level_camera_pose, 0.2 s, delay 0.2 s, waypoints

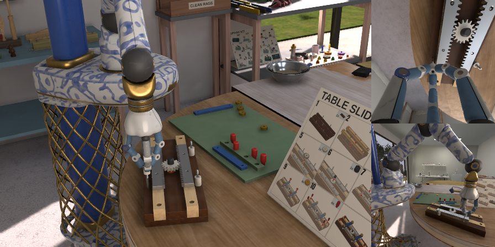R -120 554 959, 0 100 0, 95 0 -32, 11, tips 0 -14 146, 11 6 146, -12 6 146. Base. Camera 1426, -2 42 91, 100 4 0
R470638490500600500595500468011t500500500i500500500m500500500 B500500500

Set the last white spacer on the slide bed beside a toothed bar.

R469641490500600500595500467000t500507497i490496495m511494494
